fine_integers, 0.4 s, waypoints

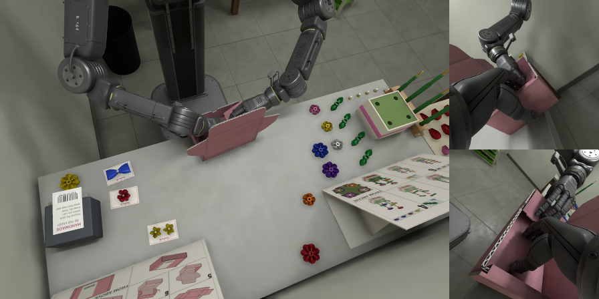R 445 -34 794, 0 0 -100, -6 100 0, 59, tips 12 4 105, 17 74 105, 3 75 105, -11 77 102, -23 77 91. L 429 78 822, 1 -33 -94, -7 94 -33, 62, tips 13 -6 105, 18 -80 106, 3 -82 105, -10 -83 102, -23 -80 90. Base. Camera 794 -175 1584, -32 19 -93, 34 94 7
44521,-3403,79445,-876,31368,37,5851,1197,372,10466,1718,7417,10523,331,7549,10459,-1076,7718,10210,-2316,7738,9087,42886,7752,82202,1067,-30887,5291,6214,1277,-648,10501,1795,-8048,10613,348,-8197,10511,-1028,-8308,10201,-2317,-7960,8999,0,0,0

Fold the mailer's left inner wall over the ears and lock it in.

44444,-3567,78531,-904,31416,176,5988,1286,402,10422,1720,7547,10525,313,7572,10522,-1072,7737,10209,-2338,7768,9073,43498,7454,81944,-43,-31036,5316,5302,1275,-1074,10497,1719,-7473,10599,350,-7693,10511,-1029,-8233,10202,-2312,-7586,9128,-2,17,1
